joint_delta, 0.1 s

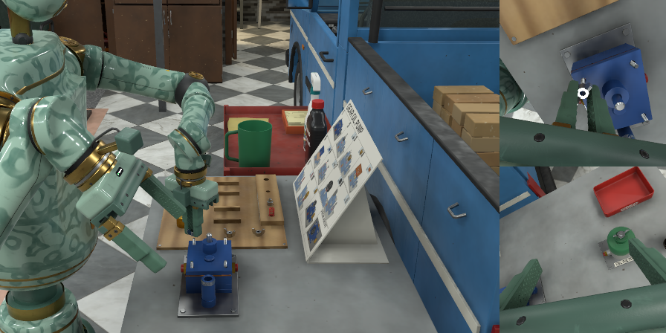R joints -5 61 53 141 120 -127 -98, 352 -431 345, 68 -2 -73, -15 -98 -12, 110. L joints 78 18 -94 110 -142 106 116, 358 24 93, 1 1 -100, 83 -55 1, 13. Torso joints 380. Base. Camera 438 -1152 763, 3 91 -40, 100 -3 1

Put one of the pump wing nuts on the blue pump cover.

L495500497496497496500487
